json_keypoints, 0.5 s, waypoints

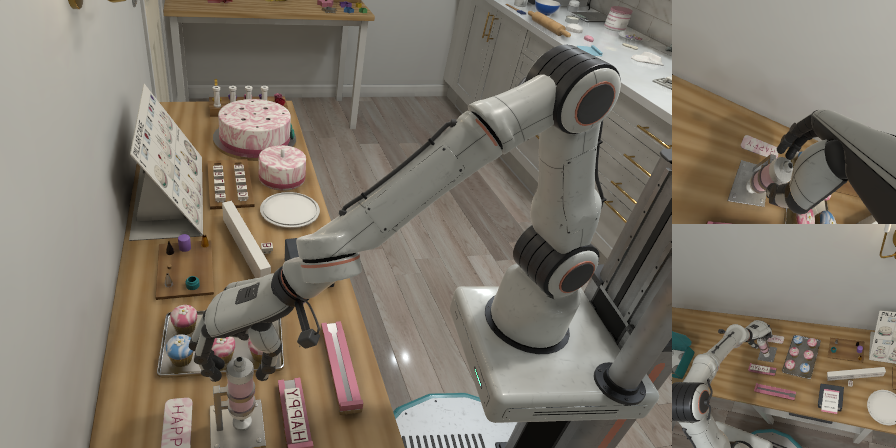R 636 133 981, 0 0 -100, 99 -15 0, 56, tips 21 28 177, 33 104 178, 9 105 178, -14 57 94, -31 56 84. Base. Camera 579 708 1734, -11 -79 -60, -99 8 8
{"arm": {"points": [636.3, 133.3, 1100.9, 599.1, 138.6, 980.8, 673.9, 127.5, 981.0], "thumb": [21.1, 27.7, 177.0], "index": [33.5, 104.3, 177.8], "middle": [9.1, 104.8, 177.9], "ring": [-14.3, 56.8, 93.7], "little": [-30.7, 55.7, 84.3]}, "base": [0.0, 0.0, 0.000]}

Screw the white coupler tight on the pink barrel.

{"arm": {"points": [634.9, 130.3, 1101.1, 600.9, 115.0, 980.9, 669.7, 146.2, 981.2], "thumb": [21.2, 27.8, 177.0], "index": [33.2, 104.3, 178.4], "middle": [9.3, 105.5, 177.7], "ring": [-14.3, 56.7, 93.7], "little": [-29.7, 55.6, 84.2]}}
